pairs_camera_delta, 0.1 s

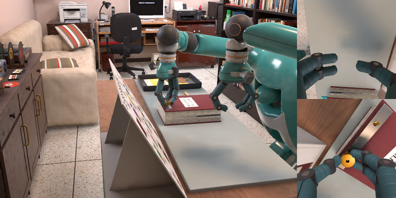R 65 6 1134, 0 94 35, 66 -27 70, 16, tips 0 -17 145, 12 15 145, -12 18 147. L 242 33 907, 1 94 33, -98 7 -17, 30, tips 0 24 129, 12 -23 131, -12 -23 130. Base. Camera 488, 0 -94 -34

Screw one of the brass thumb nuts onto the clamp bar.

R: position x=-1 y=+0 z=+1 rotation rx=-0.4 ry=+22.8 rz=+8.7 grip=-15 thumb thumb_x=+0 thumb_y=+17 thumb_z=-7 index index_x=+0 index_y=-10 index_z=-4 middle middle_x=+0 middle_y=-16 middle_z=-6 | L: position x=+0 y=+0 z=+0 thumb thumb_x=+0 thumb_y=+0 thumb_z=+0 index index_x=+0 index_y=-1 index_z=+0 middle middle_x=+0 middle_y=+1 middle_z=+0 | base forward=+0 left=+0 turn_left=+0.0
